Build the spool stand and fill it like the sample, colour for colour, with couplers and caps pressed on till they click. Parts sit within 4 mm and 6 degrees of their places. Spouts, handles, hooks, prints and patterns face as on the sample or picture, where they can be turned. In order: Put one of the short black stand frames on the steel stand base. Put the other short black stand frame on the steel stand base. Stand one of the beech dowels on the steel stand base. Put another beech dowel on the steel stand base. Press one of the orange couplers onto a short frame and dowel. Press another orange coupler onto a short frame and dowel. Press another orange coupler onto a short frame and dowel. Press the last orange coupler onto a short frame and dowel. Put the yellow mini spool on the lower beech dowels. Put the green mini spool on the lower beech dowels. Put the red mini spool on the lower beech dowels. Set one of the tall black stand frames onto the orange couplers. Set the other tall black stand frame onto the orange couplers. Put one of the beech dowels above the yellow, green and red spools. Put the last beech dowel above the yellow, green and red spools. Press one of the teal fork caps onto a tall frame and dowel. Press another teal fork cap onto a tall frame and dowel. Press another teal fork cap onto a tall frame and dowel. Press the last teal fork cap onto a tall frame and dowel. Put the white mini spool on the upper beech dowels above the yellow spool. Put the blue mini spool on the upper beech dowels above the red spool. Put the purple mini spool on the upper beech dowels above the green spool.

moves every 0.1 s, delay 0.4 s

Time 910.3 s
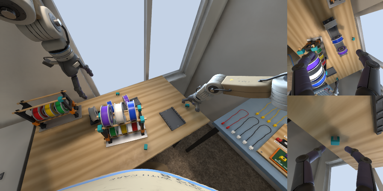C549 R588643362506591540401500516047t500468646i500532647e606546296 L439573336501599517492483598115t500566646i500435646e400495286

R500506499t500505500i500495500
Rt500505500i500495500
R500499499t500505500i500495500
Rt500505500i500495500
Rt500501500i500499500
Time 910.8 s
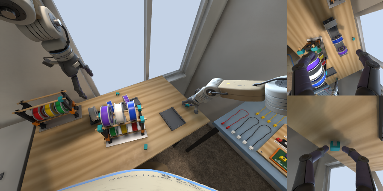C549 R587648362506591540401500515034t500475646i500525647e605550296 L439573336501599517492483598115t500566646i500435646e400495286

Rt500513495i500480492
Rt500526487i500462479
Rt500534479i500452466
Ri500453468
Rt500533480i500452467
Rt500532481
R500495499
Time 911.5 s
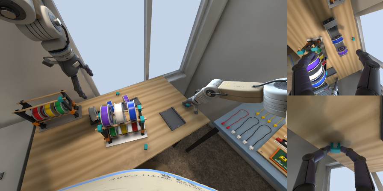C549 R588649362506591540401500515020t500482645i500519646e605551295 L439573336501599517492483598115t500566646i500435646e400495286

R500489499
R502478498500499500500
R506465497499496500500
R511453496499493500500
R518446495499490499500
